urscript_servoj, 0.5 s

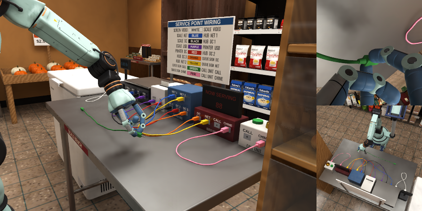R joints -2 -9 123 -46 52 103, 396 -124 854, 18 -55 -82, 26 -78 57, 17, tips 0 28 100, 11 2 142, -11 1 143. Torso joints 30. Base. Camera 31 -738 1153, 57 77 -28, 81 -59 1
servoj([-0.0430, -0.1575, 2.1384, -0.7960, 0.9062, 1.7991])
rq_move(224)
set_thumb([0.000, 0.028, 0.100])
set_index([0.011, 0.002, 0.142])
set_middle([-0.011, 0.001, 0.143])
set_torso([0.030])
set_base([0.000, 0.000, 0.0000])

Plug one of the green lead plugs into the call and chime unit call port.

servoj([0.3547, -0.1617, 2.0927, -0.5212, 0.5076, 0.9890])
rq_move(251)
set_thumb([0.000, 0.028, 0.101])
set_index([-0.008, 0.000, 0.131])
set_middle([0.008, -0.001, 0.131])
set_base([0.000, 0.000, -0.0001])
